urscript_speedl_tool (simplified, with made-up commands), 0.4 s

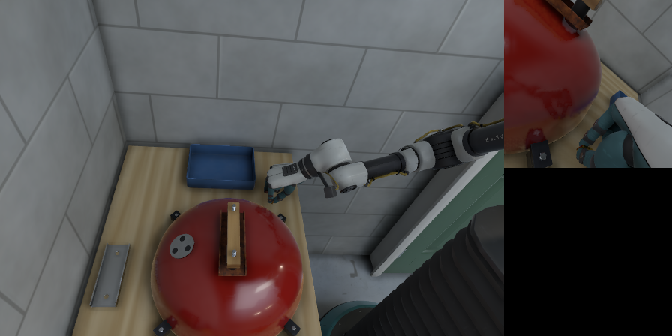R 141 752 558, -15 99 0, -99 -14 -6, 0, tips 15 37 124, 17 51 126, 6 45 63, -10 43 56, -22 42 51. Base. Camera 808, 8 74 66, 99 -11 0

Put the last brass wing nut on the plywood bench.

speedl(in_tool([-0.012, -0.008, 0.071, 0.05, 0.01, 0.05]), a=5)
rq_move(255)
set_thumb([0.000, 0.000, 0.000])
set_index([0.000, 0.000, 0.000])
set_middle([0.000, 0.000, 0.000])
set_ring([0.000, 0.000, 0.000])
set_little([0.000, 0.000, 0.000])
set_base([0.000, 0.000, 0.000])
